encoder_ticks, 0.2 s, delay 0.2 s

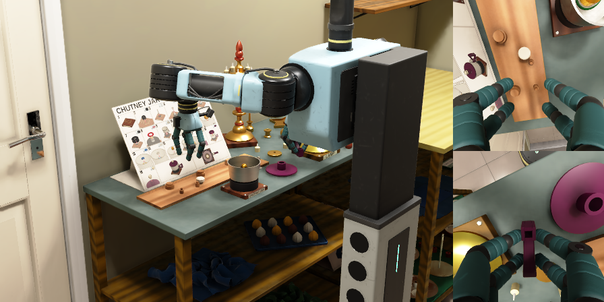R joints 37 66 -57 113 -114 82 155, 404 -294 55, 0 0 -100, 38 92 0, 12, tips 18 -14 131, 19 14 131, -19 14 130, -19 -12 131. L joints 94 31 -108 90 -87 74 -134, 503 119 129, 1 0 -100, -98 21 -1, 38, tips 18 27 131, 19 -27 131, -19 -27 131, -19 27 131. Torso joints 738. Base. Camera -919 1446 887, 64 -67 -36, -73 -69 -1
2468,2801,1402,3332,747,2980,3809,12,18,-14,131,19,14,131,-19,14,130,-19,-12,131,3114,2400,820,3069,1059,2885,520,38,18,27,131,19,-27,131,-19,-27,131,-19,27,131,738,0,0,2048

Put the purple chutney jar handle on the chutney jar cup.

2543,2801,1437,3394,813,3090,3692,0,18,-3,127,19,-2,124,-19,-1,125,-19,2,125,3114,2400,820,3069,1059,2884,519,38,18,27,131,19,-27,131,-19,-27,131,-19,27,131,738,0,0,2048
